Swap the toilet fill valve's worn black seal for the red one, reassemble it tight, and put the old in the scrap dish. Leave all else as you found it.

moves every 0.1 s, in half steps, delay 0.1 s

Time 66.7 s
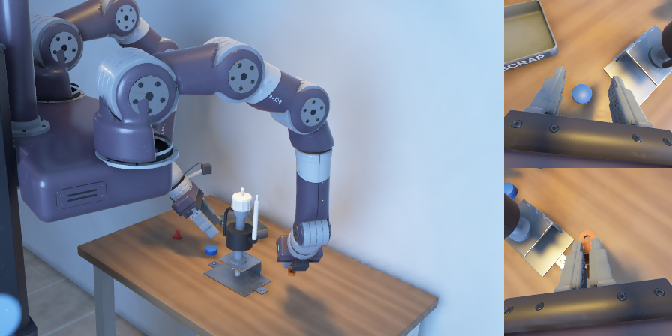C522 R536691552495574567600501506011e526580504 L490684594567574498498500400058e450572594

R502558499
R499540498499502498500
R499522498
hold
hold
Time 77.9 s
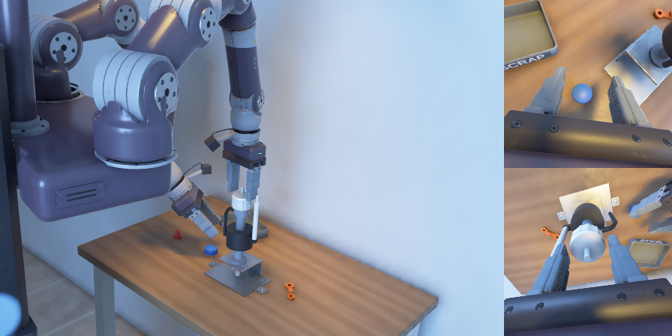C522 R504646564500600500445500583053e491526534 L490684594567574498498500400058e450572594

R501498497501606502500
R499500498500584500500
R499506498500562500500
R498518497500548500500
R499520498502532499500
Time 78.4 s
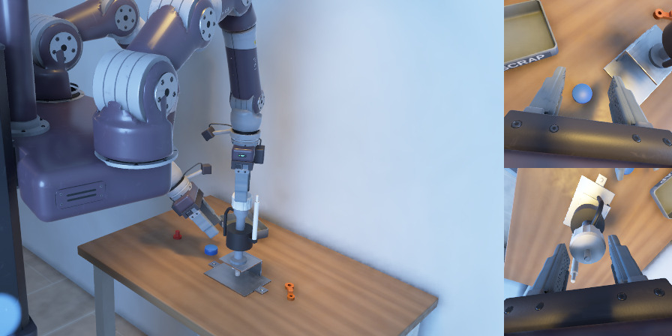C522 R504649564500600500518500598053e492528534 L490684594567574498498500400058e450572594

R499510498502514499500
R500502496
hold
hold
hold
R499498498500500500460
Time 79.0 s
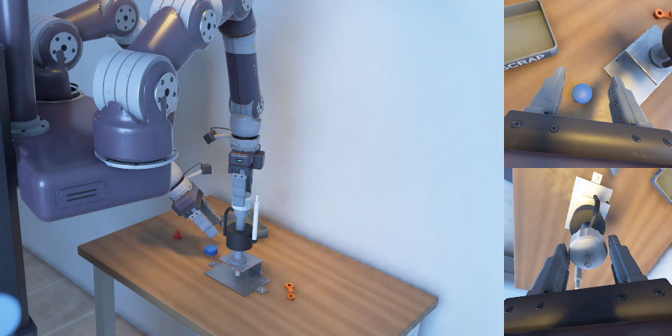C522 R504650564500600500521500598053e492529535 L490684594567574498498500400058e450572594

R499498498500500500460
R499498498500500500490
R499498498500500500490
R499498498500496500490
R499498498500476500500
R499498498500452500500
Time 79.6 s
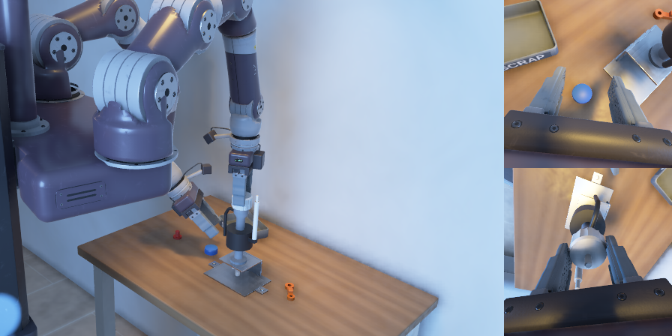C522 R504650564500600500518500598047e492529535 L490684594567574498498500400058e450572594

R499496498500428500500
R499496498500408500500
R499496498499398498500
R499496498499396498500
R499496498499396498500
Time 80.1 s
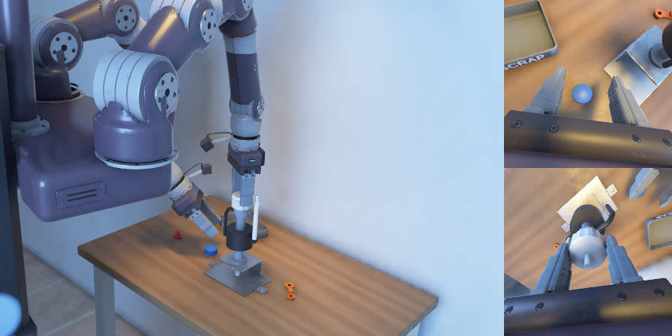C522 R504650564500600501445499584047e492528535 L490684594567574498498500400058e450572594

R499494498499398498500
R499494498499396498500
R499494498498398497500
R499494498498398497500
R499494498500398496500
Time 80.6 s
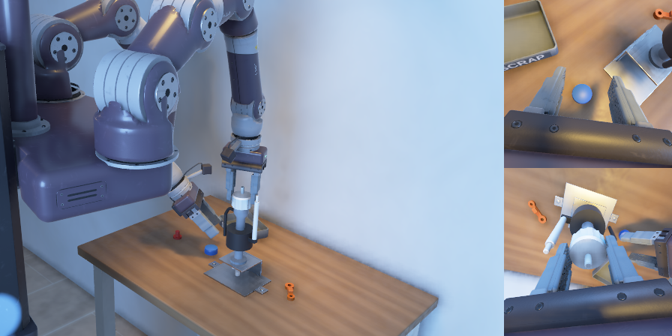C522 R504649564499600500400499504047e492529534 L490684594567574498498500400058e450572594

R499494498500398496500
R499492498500398496500
R497492499501398497500
R497492499502398496500
R497492499502398496500
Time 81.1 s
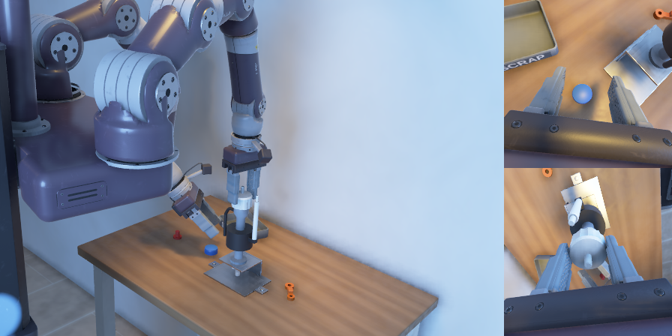C522 R504649564499600499445499416047e492529534 L490684594567574498498500400058e450572594

R497492499502396496500
R497492499503396498500
R497492499502396499500
R497492499502396499500
R497492499502400499500
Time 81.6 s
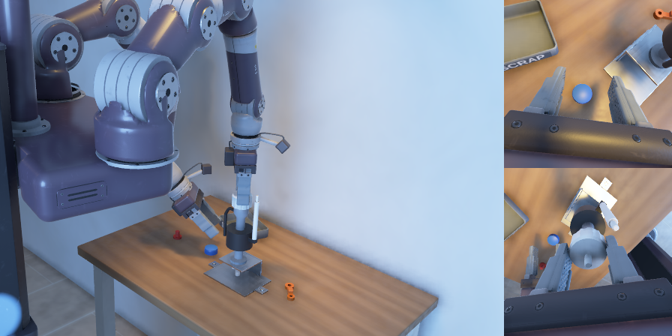C522 R504649564500600499528499404047e492528534 L490684594567574498498500400058e450572594

R497492499502418499500
R498496497500436500500
R501498497500464500500
hold
hold
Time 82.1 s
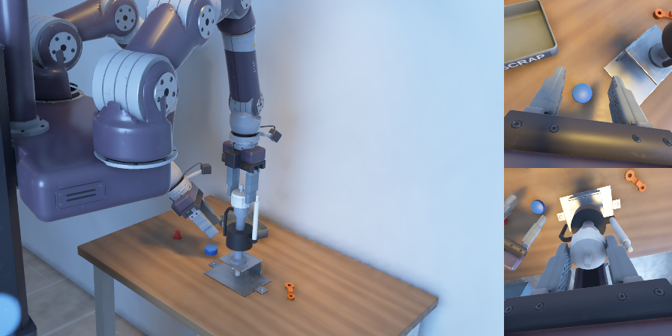C522 R504648564500600500575500434047e492528534 L490684594567574498498500400058e450572594

hold
R498498497
hold
hold
R500498496
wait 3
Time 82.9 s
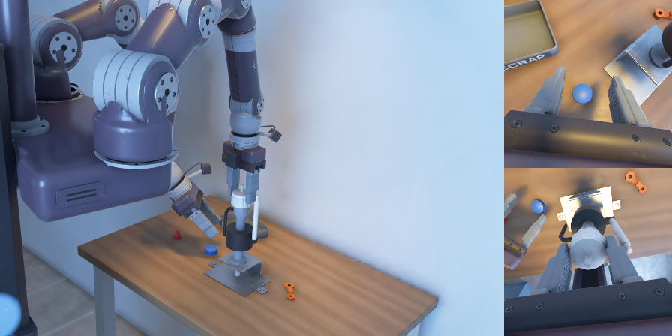C522 R504648564500600500575500434047e492528534 L490684594567574498498500400058e450572594

R498480497 L496480489500504500482
R500458496 L491456480500506500500
R500444493 L488432468500510500500
R505438485500502500500 L487416459500514500500
R517436465500510500500 L493406453501516497500
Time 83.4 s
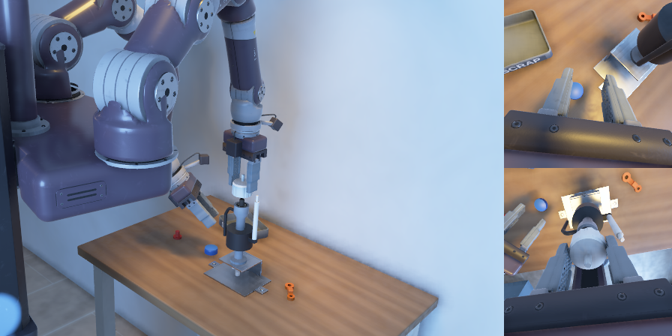C522 R504638563500600501575500434047e490519530 L488671589567574494491500400040e450560594

R527440443498516501500 L502406448501518497500
R539458420498522501500 L516408444499518498500
R547480406498526501500 L528412442497520499500
R548506405500528500500 L542420441499520498500
R545524411500526500500 L555428443499520498500
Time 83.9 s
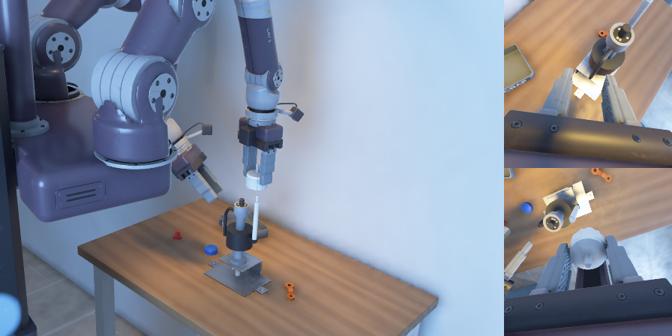C522 R515630543499600501560501420047e497509517 L493648575566573483475500403040e454537584

R534528431499520498500 L564442447499518498500
R521524453499514498500 L567454452499516498500
R511514475 L555468463499512498500
R501504490 L540478477499508498500
L521488488
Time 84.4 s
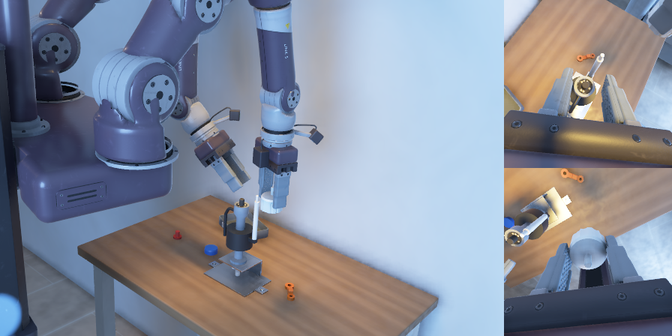C522 R520635533500600500551500414047e504511513 L509637563564573475464500407040e460527573

hold
hold
hold
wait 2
R500500500
hold
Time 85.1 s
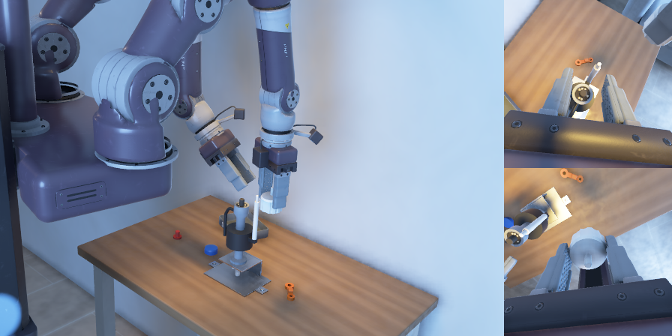C522 R520635533500600500551500414047e504511513 L509637563564573475464500407040e461527572

R498498501
hold
hold
hold
L499518498
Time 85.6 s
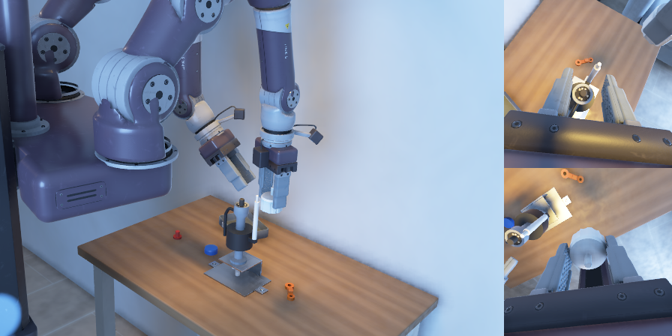C522 R520635533500600500551500414047e504511513 L509637563564573475464500407040e461527572

L497540499
L497546499
L498540501
L498524501
hold
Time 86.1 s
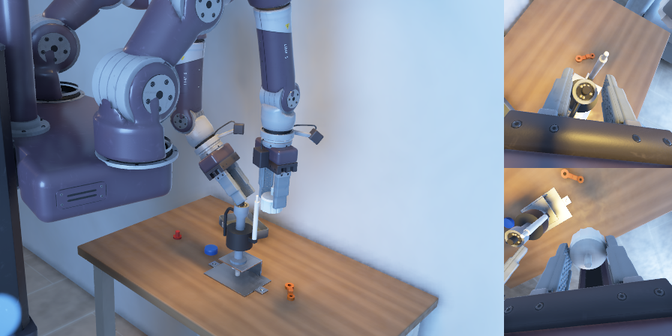C522 R521635533500600500551500414047e504511513 L509647564564573475463500407040e463537574

hold
hold
hold
L499498498500500500460
hold
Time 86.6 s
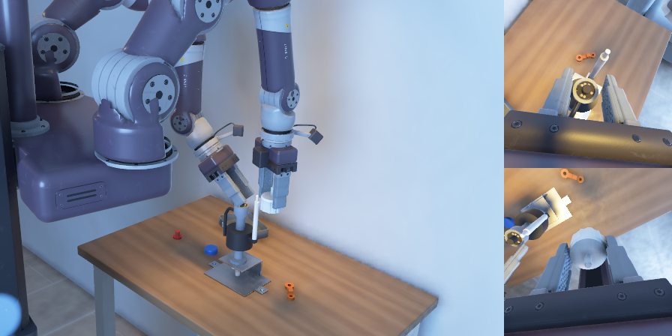C522 R520635533500600500551500414047e504511513 L509648564564573475463500407011e463537574

hold
hold
L497494499
L497478499
L498460501
L500448512
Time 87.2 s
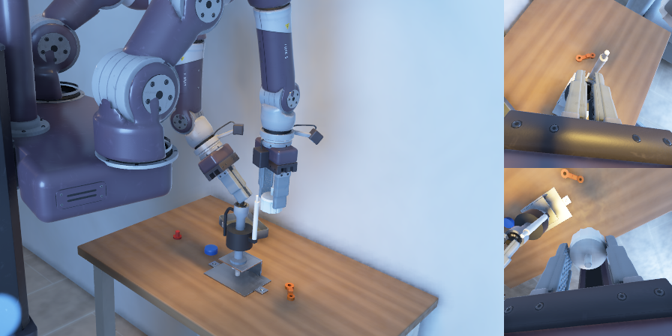C522 R520635533500600500551500414047e504511513 L509645564564573475464500407010e462533574

L499448531499496498500
L499470561499488498500
L499500589500482500500
L500530599500480500500
L501552597500480500500
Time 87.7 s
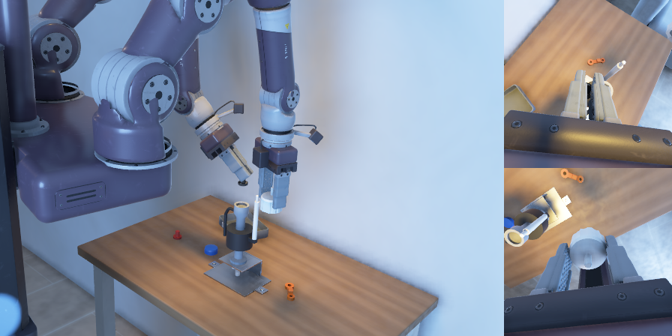C522 R520635533500600501551500414047e504511513 L509639581567572481474499403010e457531583

L500564591501480502500
L498570587503478501500
L497574583503478501500
L498578580502478499500
L498580580502478499500
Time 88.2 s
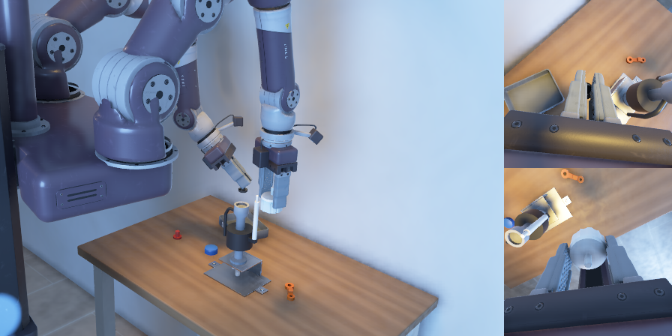C522 R520635533500600500551500414047e504511513 L509656603568573492490499401010e455550595

L499580577503480501500
L498578575503480501500
L496572569503480501500
L497558555502484499500
L499540538502488499500
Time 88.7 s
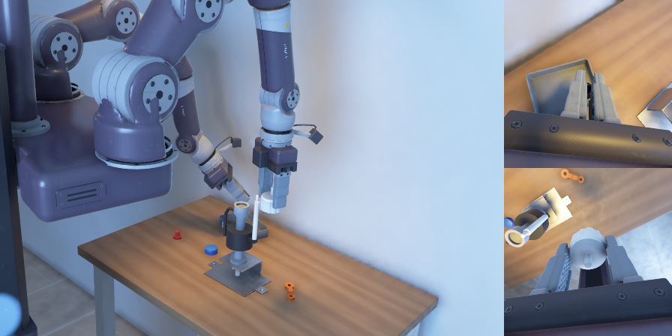C522 R520635533500600500551500414047e504511513 L509677622569573504507499400010e451572600

L498520517
L499506503
hold
hold
hold
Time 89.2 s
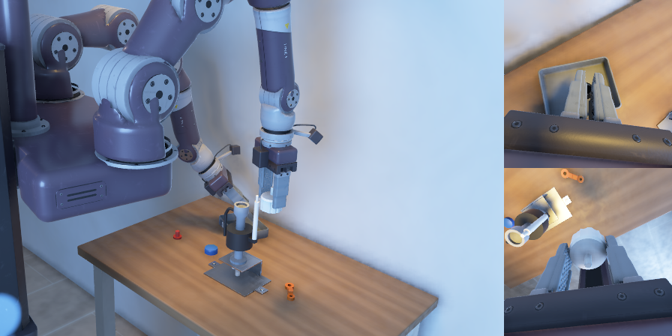C522 R520635533500600500551500414047e504511513 L509681626569572507511500401010e451576600

hold
L499516498
L499536498
L499550498
L499558498
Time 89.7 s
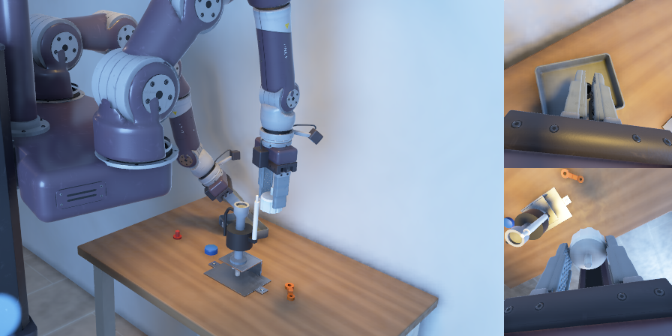C522 R520635533500600500551500414047e504511513 L509687626569572507510499401010e450583599

L499552498
L496536498
L496518498
hold
hold
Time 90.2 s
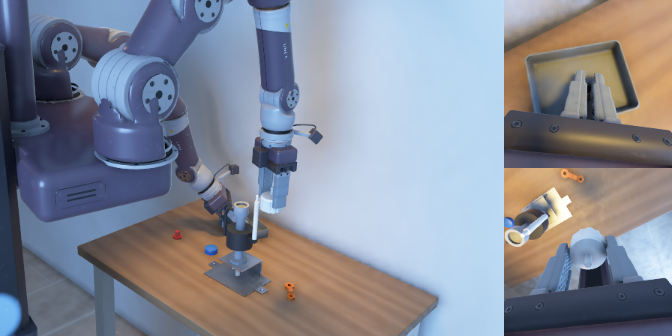C522 R520635533500600500551500414047e504511513 L509695626569572507511500401010e448593597

hold
L498502497499500503530
L498500497
hold
L499490498
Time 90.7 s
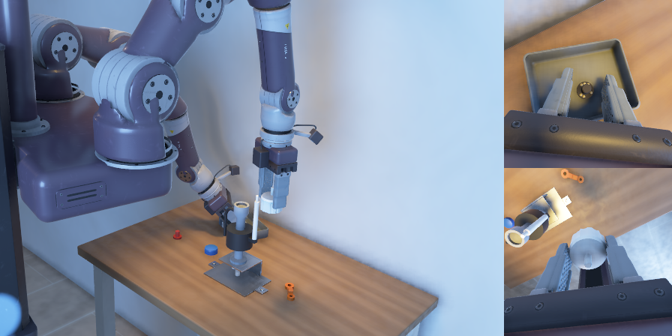C522 R520635533500600500551500414047e504511513 L509696626568573507511500401040e448593597

L498472497
L494452497
L470446488500496500500
Re500502500 L440452477500492500500e492426521
L416472471499490503500
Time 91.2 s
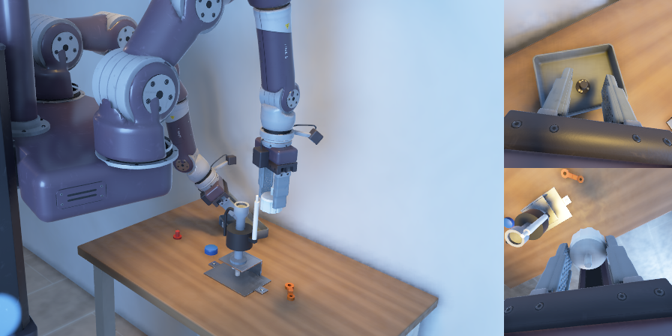C522 R520635533500600500551500414047e504511513 L500685623568573510515500401040e448579600

L399490466499488503500
L395502464499488503500
L395504464499486503500
L399504466499486503500
L405502468499488503500
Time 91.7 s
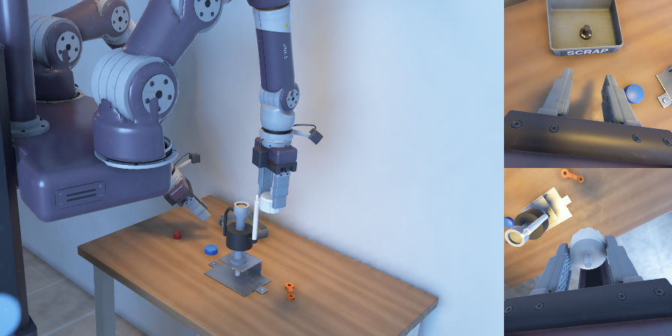C522 R520635533500600500551500414047e504511513 L473686615564575517526500404040e437573604

L426502472499492503500
L447502480500494500500
L472500488500496500500
hold
L499498498
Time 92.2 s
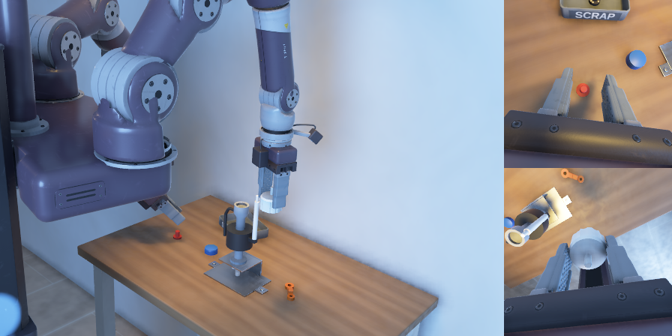C522 R520635533500600500551500414047e504511513 L464686612563575520530500405040e429574605

hold
L500502500
L504520500
L508540502
L507548500
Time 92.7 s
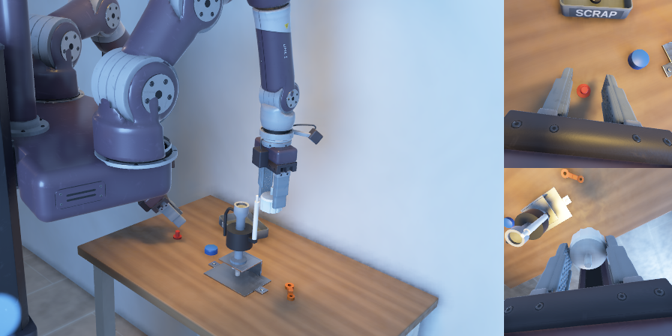C522 R520635533500600500551500414047e504511513 L465692612563575520530500405040e429578604

L502544499
L498524497
hold
hold
hold
